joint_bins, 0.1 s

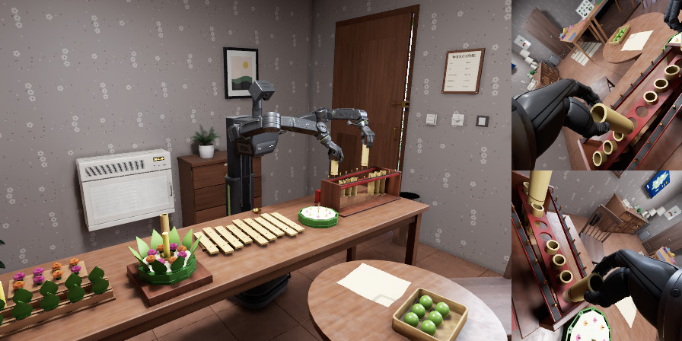R joints 109 12 -109 85 76 -58 65, 592 49 1068, 0 0 -100, 96 27 0, 30, tips 13 19 104, 19 61 105, 5 62 105, -9 36 47, -18 35 43. L joints 112 47 -110 65 114 -57 -16, 660 311 1125, 0 0 -100, -87 48 0, 30, tips 12 -17 104, 19 -59 105, 6 -60 105, -9 -36 47, -18 -35 43. Torso joints 750. Base. Camera 1429 -1606 1488, -63 73 -25, 76 65 -1

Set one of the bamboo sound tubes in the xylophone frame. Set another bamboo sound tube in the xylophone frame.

128 128 128 128 128 128 128 46 128 128 128 128 128 128 128 128 128 128 128 128 128 128 128 128 128 128 128 128 128 128 48 128 128 128 128 128 128 128 128 128 128 128 128 128 128 128 128 130 134 128
